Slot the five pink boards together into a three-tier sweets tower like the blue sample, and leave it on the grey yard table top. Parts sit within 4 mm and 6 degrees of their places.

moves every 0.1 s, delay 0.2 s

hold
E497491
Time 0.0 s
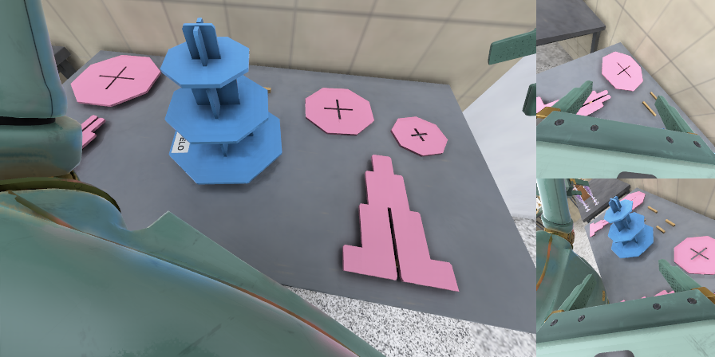C560 R551527291422554531547519586110e617552233 L389530326480556580588475540110e462479313 E531560

E491470
E484448
E482440
E486453
hold
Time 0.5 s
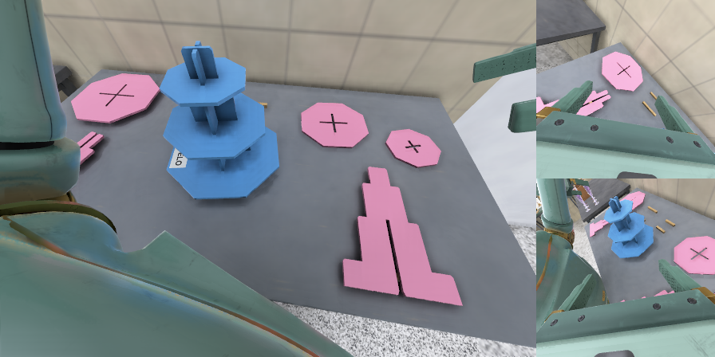C555 R549528291421554528544519588110e617553235 L387532321478556580587475542110e460481311 E529555

hold
hold
hold
hold
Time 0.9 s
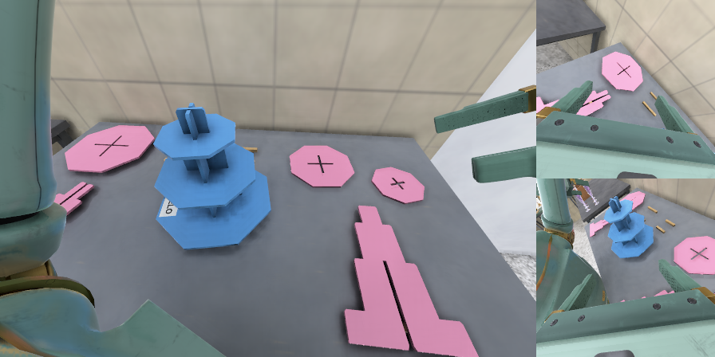C545 R546532292420554525540519590110e617556239 L383535314474556578585475546110e457484307 E527546

hold
E499500
E484500
E456500
E425500
E407500
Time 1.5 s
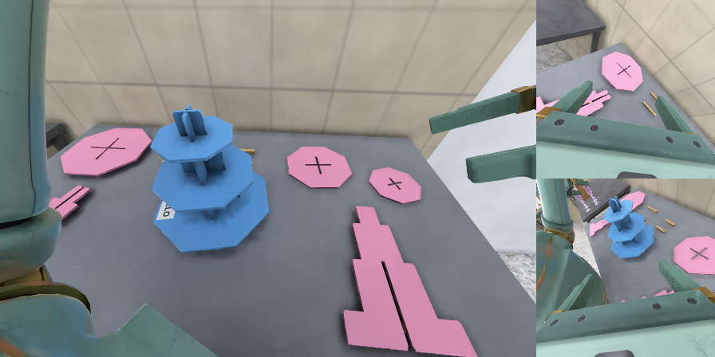C545 R544532293419554522537519591110e617556242 L380535311472556578584475549110e454484306 E525546

E411500
E436500
hold
hold
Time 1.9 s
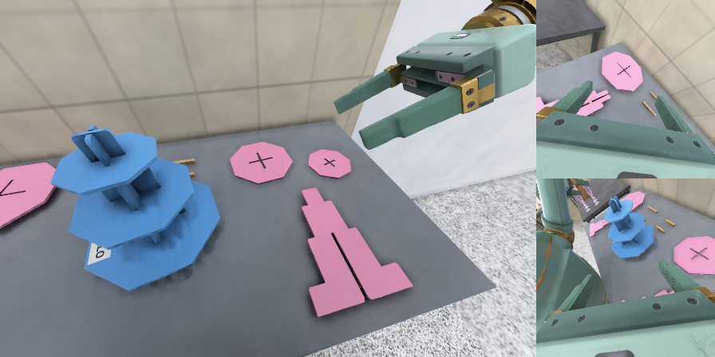C545 R517532305416554490500519598110e604556286 L359535260445556561559475576110e429484283 E503546

hold
hold
hold
hold
R500499499 L500499499
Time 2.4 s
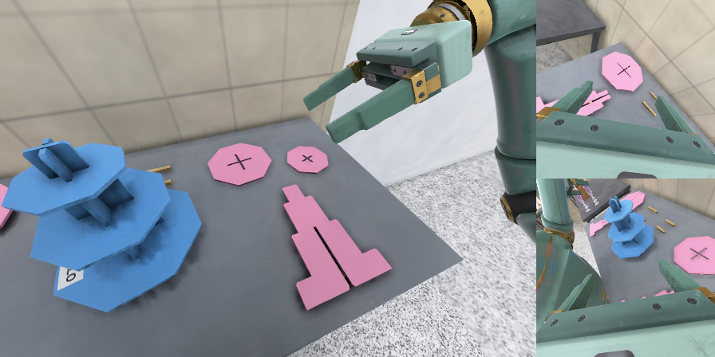C545 R513532306417554486495519598110e601556291 L357535253442556559555475579110e427484280 E500546

R500495498e506490496 L500495498e502494497
R500486498501500500500e511475491 L500488498501500500500e505485494
R501477497e512463487 L500479497e507479493
R501473497e510461487 L501475497e509478494
R501475500e507464488 L500475500e509480497
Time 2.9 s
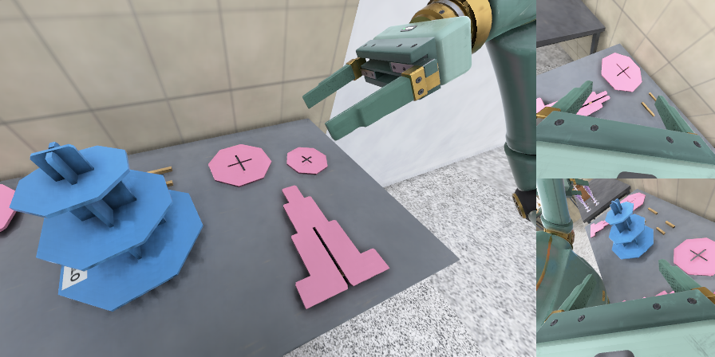C545 R513531308417554486495518598110e604552290 L357534254442556559555474579110e428483280 E500546

R500480502e506469489 L500480502e506483499
R500488503e505478491 L500487502499500500500e504489501
R500496501e504489495 L500495501
hold
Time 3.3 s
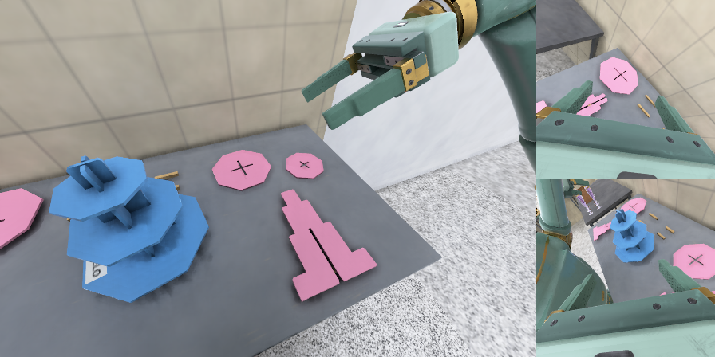C545 R513532312417554486495518598110e606548290 L357535259442556559555474579110e431485283 E500546

R500500501499500500500
hold
hold
R513501496496502504500 L498503500498502500460
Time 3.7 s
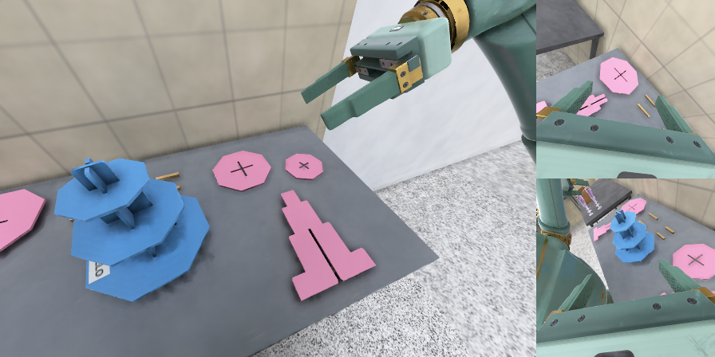C545 R513532313417554485495519598110e607547290 L357535259442557558555475579110e431486283 E500546

R525504496490503509500 L495506503496504499500
R526510497484503515500 L491510505493506498500
R519515499481503519500 L488514506491507498500
R511517502478504521500 L485520507490509497500
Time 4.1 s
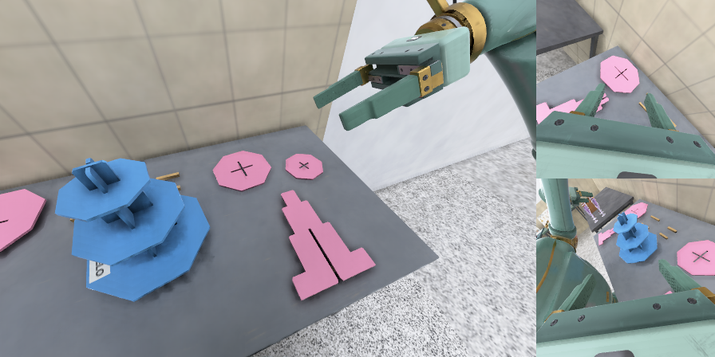C545 R521534312411542482496531595110e612555284 L355537261446561558559478578070e429487284 E500546

R506517503477504520500 L485523508489510497500
R503515504477505519500 L485526508488510497500
R502514505476505518500 L484529509488510497500
R501513506475506517500 L484533510487511496500
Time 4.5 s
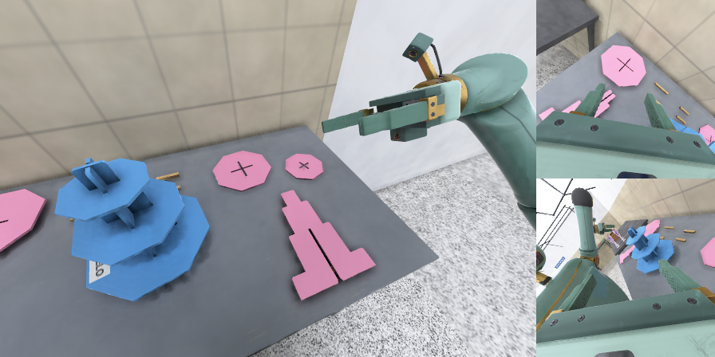C545 R524541313402509480489557581110e615572273 L349547264456572554569487572070e421491286 E500546

R500513506475506515500 L484535510487512496500
R499512506474506514500 L485537509487512496500
R499512507473506513500 L486538509487512497500
R499513508472506513500 L487539509486512497500
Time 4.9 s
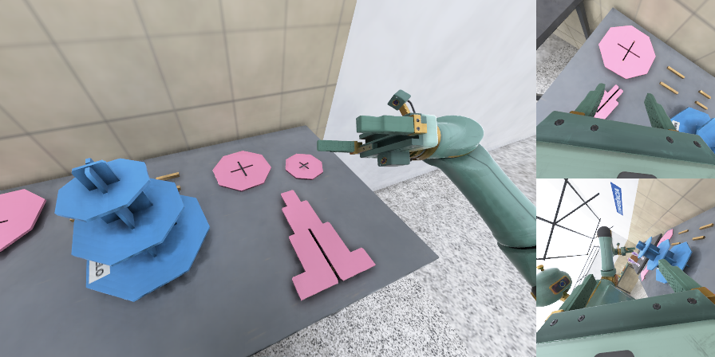C545 R525546316402481491479579557110e613584264 L343561268470583546579495561070e413500290 E500546

R498513509471507512500 L488540508486512496500
R498514509469507511500 L490540507487512495500
R498514509469507510500 L493539506487512496500
R499515510467508510500 L495536505487512496500
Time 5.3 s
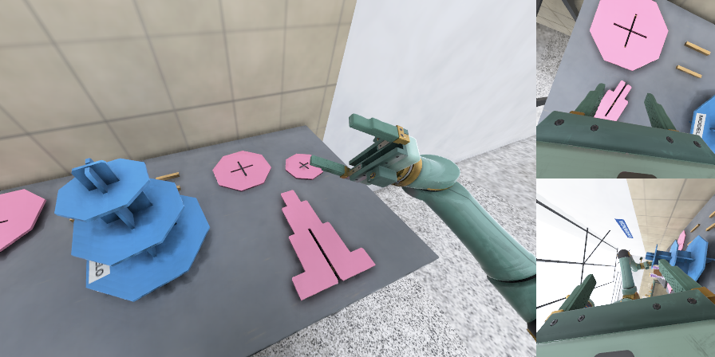C545 R524551319407465512468592523110e612592254 L338578272482593533589500546070e406512293 E500546

R499516511466508509500 L498533504487512496500
R498518510466508508500 L500529502488512496500
R497518510467508507500 L503524501489512496500
R498518509467509506500 L505519500490511496500
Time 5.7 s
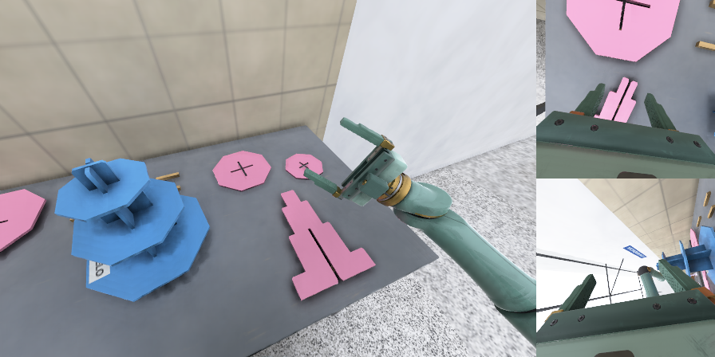C545 R524557323414464536457590487110e613594248 L336591274492598519595502531070e404520295 E500546

R498517509469509505500 L507516499491510497500
R499517508469509504500 L505518498494507498500
R499518508469509503500 L503521499
R499518507469509502500 L501517499
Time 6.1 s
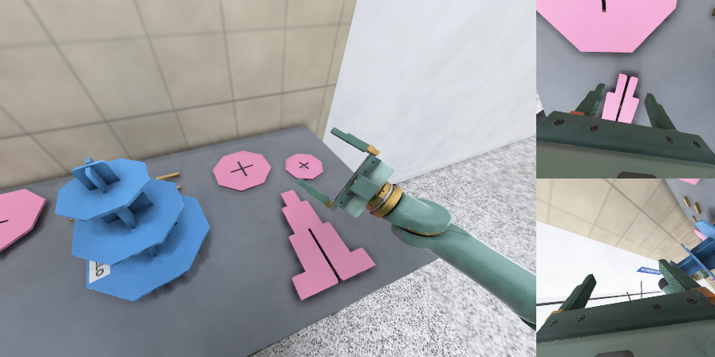C545 R522564327422479559446571455110e619588247 L338599274499600506599500516070e404527297 E500546

R499518506470509502500 L500509499
R499518505472509501500
R498518504473509500500
R498517503474509499500
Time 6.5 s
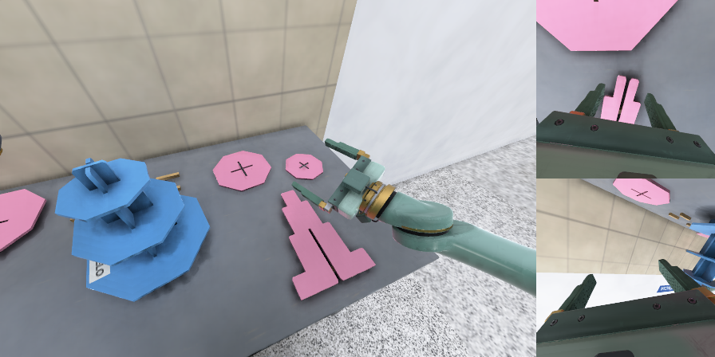C545 R522573330432508573436541435110e623575257 L339605273499600505599500515070e404531298 E500546

R498517502473510498500
R498518501473510497500
R497518501473510497500
R497519500473511495500
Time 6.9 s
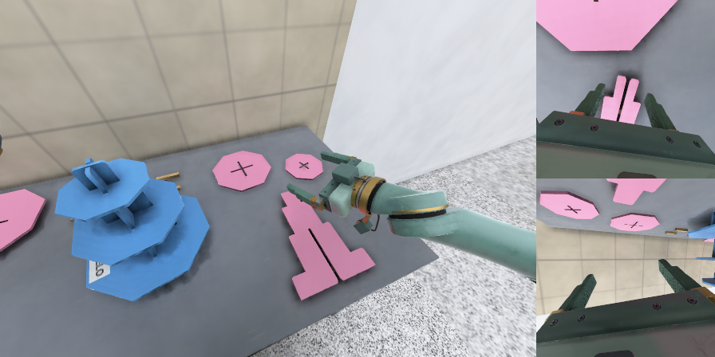C545 R521580331442538572428517433110e620573267 L339605273499600505599500515070e404531298 E500546

R498519499472512494500
R498519498472513492500 L500500500
R497519497473513490500
R497518497475513488500
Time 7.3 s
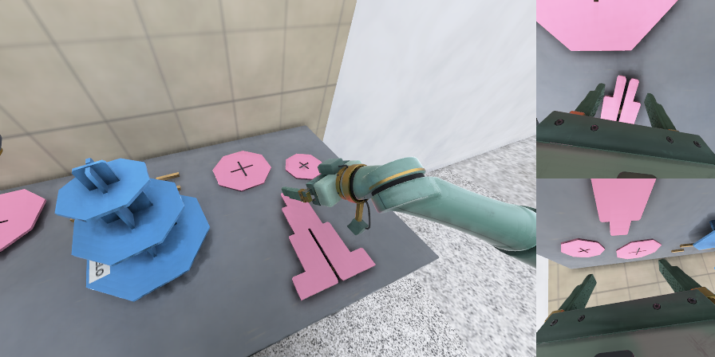C545 R520589331458568560418499444110e611570279 L339605273499600506599500515070e404531298 E500546

R498518497476512487500
R498519497479511488500
R498520498483509489500
R499520498490505493500
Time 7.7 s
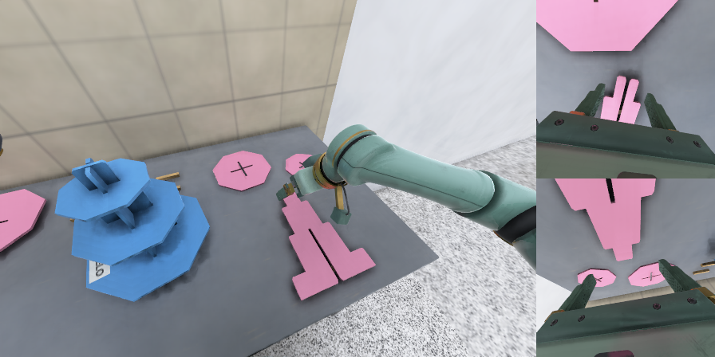C545 R519597330480590539409497459110e599563292 L339605273499600505599500515070e404531298 E500546

R500519499
R501512499
R501504499
hold
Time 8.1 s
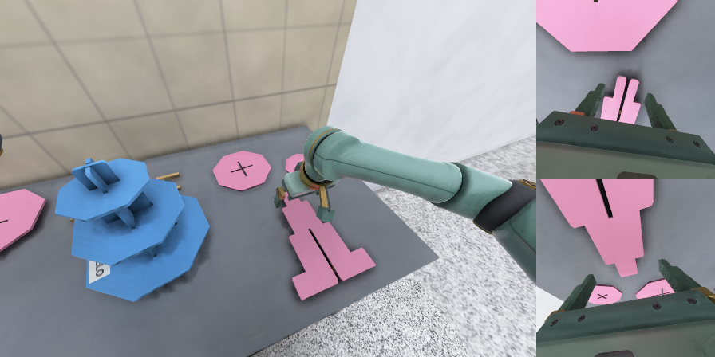C545 R518604330488594532407500464110e594564294 L339605273499600505599500515070e404531298 E500546

hold
R503511500 L499508502500500502500
R506521499 L498517505500500504500
R505524499 L498520505
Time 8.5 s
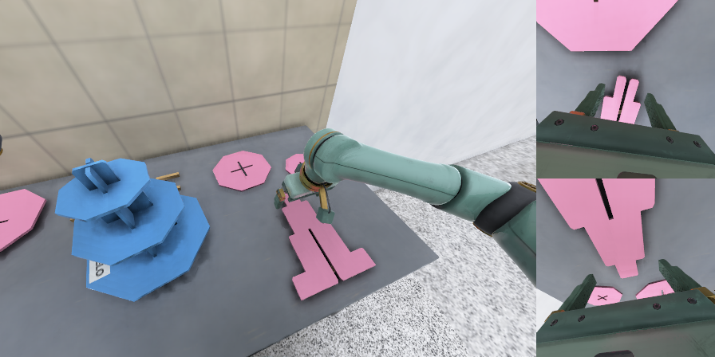C545 R519606330487594532407500464110e595565293 L338606274498600506599501515070e404532298 E500546

R502519500 L499516502
R500512500 L499510499500500501500
R500506499 L500506499
R500502499
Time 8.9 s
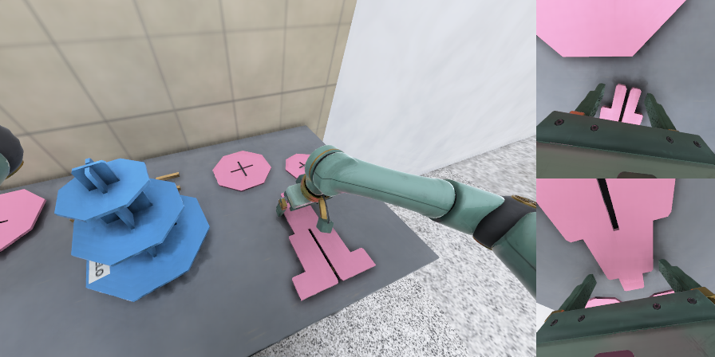C545 R520614330487594532407500464110e596569291 L338613275496600505599503515070e405537299 E500546

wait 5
R500499499
hold
hold
hold
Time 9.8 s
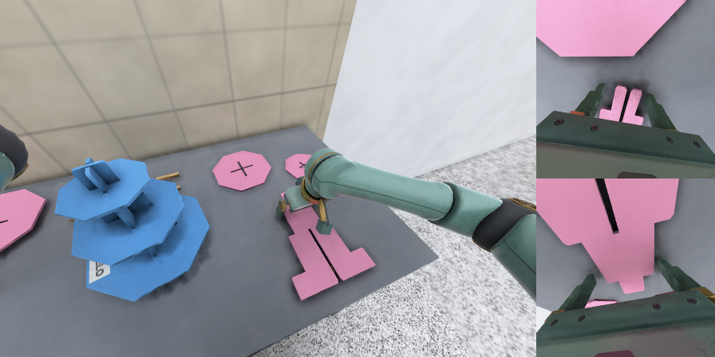C545 R520614330487594532407500464110e596570290 L338614275495600505599504515070e405539299 E500546

R500499500500500500460 L500500499500500500460
R500499500500500500460 L500500499500500500460
R500499499500500500460 L500500499500500500460
R501500499500500500460 L500499500500500500460
R500500499500500500490 L500499500500500500490
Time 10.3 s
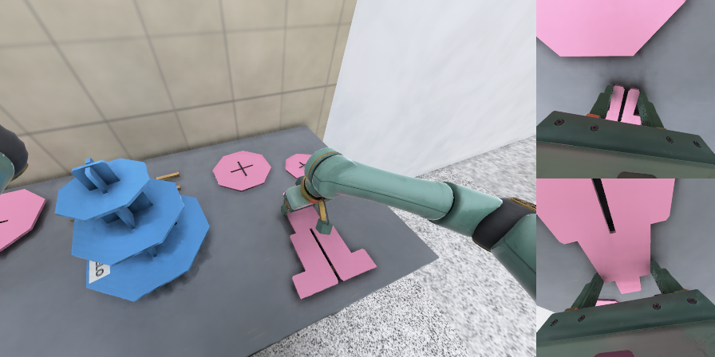C545 R520614330487594532407500464081e596570290 L338614275495600505599504515043e405539299 E500546

R500500500500500500490 L500499500500500500490
R500500500500500500490 L500499499500500500490
hold
R500499500
R500497499 L500497500
R500492499 L500492500
R500485499 L500485499
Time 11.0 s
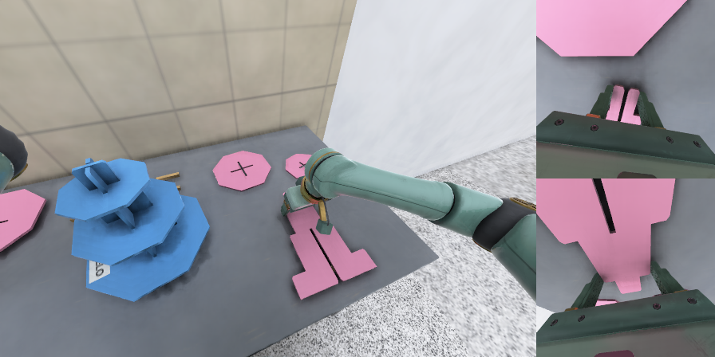C545 R520614330487594532407500464081e596570290 L338614275495600505599504516043e405538299 E500546

R501480500 L500480499
R501476500 L500476499
R500480499 L501480499
hold
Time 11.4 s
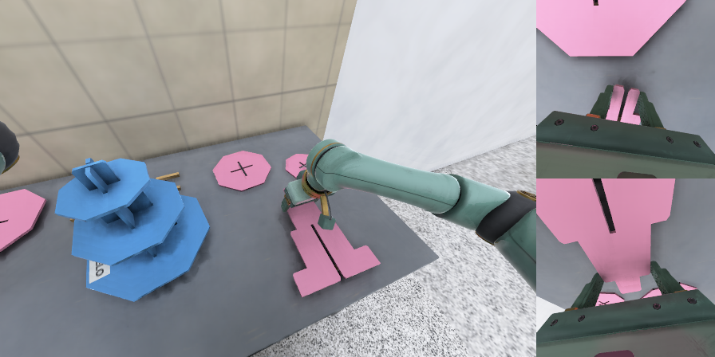C545 R520608330487594532407500464081e596567292 L338608275495600506599504515043e405535299 E500546

hold
hold
L500499499
L500498499499500500500
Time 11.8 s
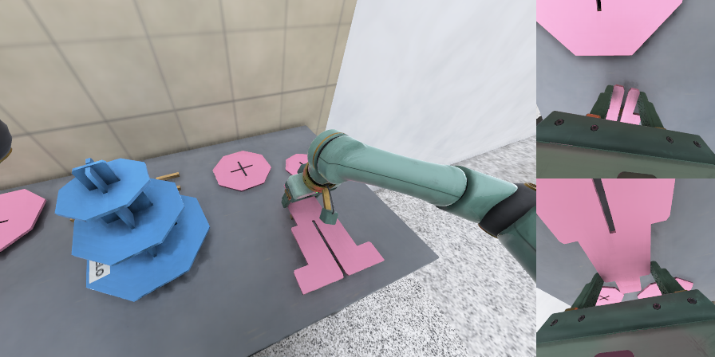C545 R520604330487594532407500464081e596564293 L338604275495600506599504515043e406532299 E500546

L500498499
hold
hold
B497499500
B488495500
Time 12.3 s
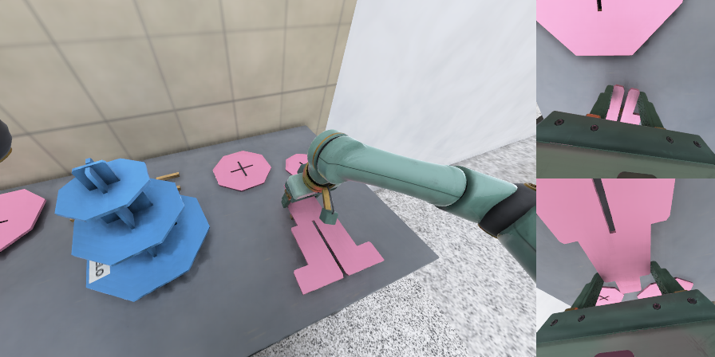C545 R520605330487594532407500464081e596564293 L338604275495600505599504515043e406532299 E500546

B475489499
B463483498
B454479498
B447476498
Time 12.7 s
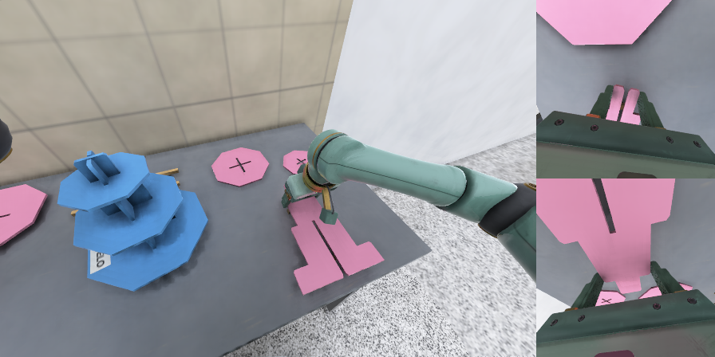C545 R520605330487594532407500464081e597564292 L338604275495600505599504515043e406532298 E500546

B443474498
B442474498
L501498498 B446476498
R500499500 B454479498
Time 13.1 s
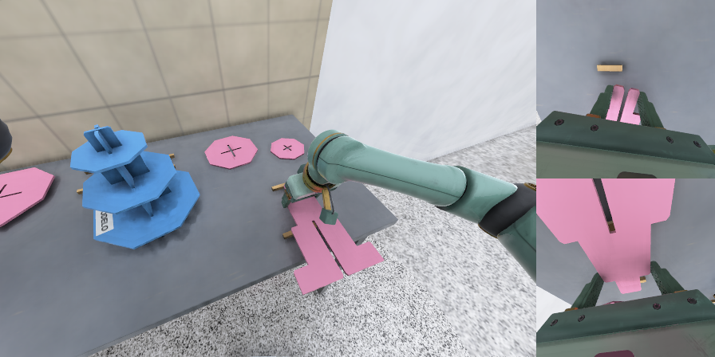C545 R520605330487594532407500464081e596564293 L338604275495600505599504515043e406532299 E500546

B464484498
B476489499
B489495499
hold
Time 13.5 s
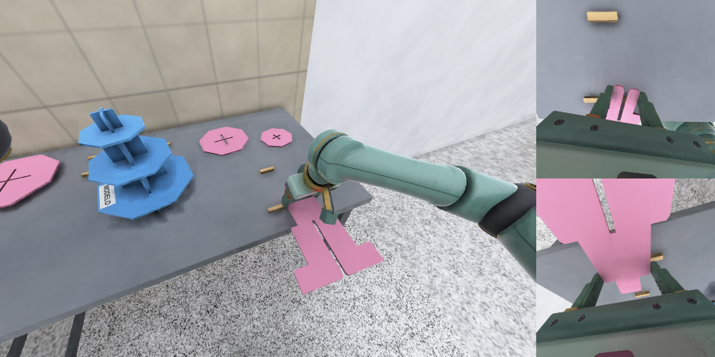C545 R520604330487594532407500464081e595564294 L338603275495600506599504515043e405532300 E500546

hold
hold
hold
hold
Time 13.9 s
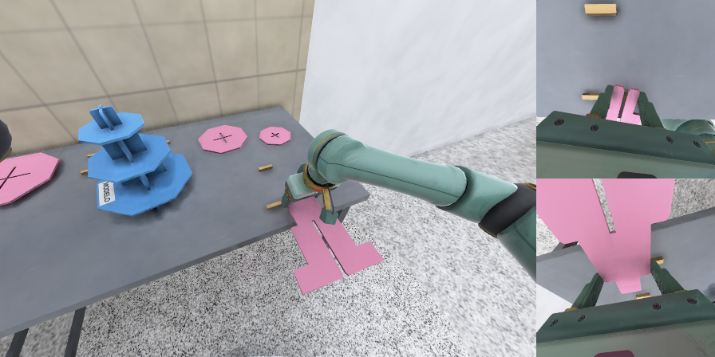C545 R520604330487594532407500464081e596564293 L338604275495600505599504515043e406532298 E500546

hold
L492484501496502506500
L484468501492505514500
L480454502487507521500
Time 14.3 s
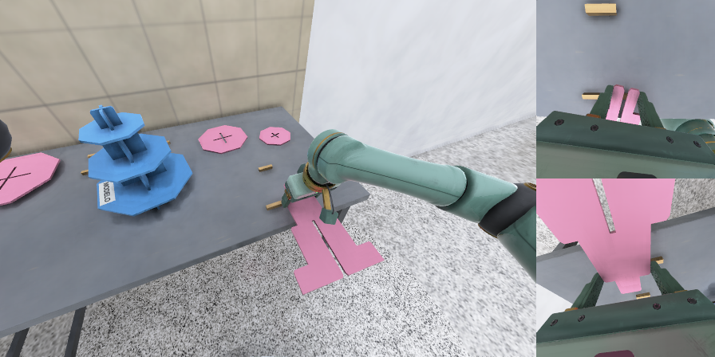C545 R520604330487594532407500464081e597564293 L337602275492600504599507514043e407531299 E500546

L480447504485507525500
L483443506484506527500
L487443507484505528500
L492444508484504529500
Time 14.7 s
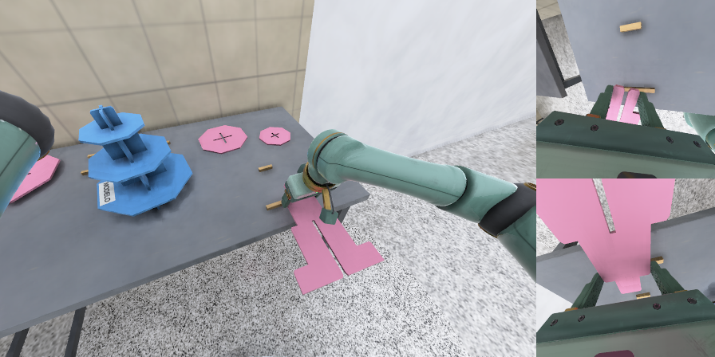C545 R520604330487594532407500464081e596564293 L329581277460591487591541500043e421534304 E500546

L496443510484503529500
L502443511484502530500
L506444511484502530500
L511444513484501530500
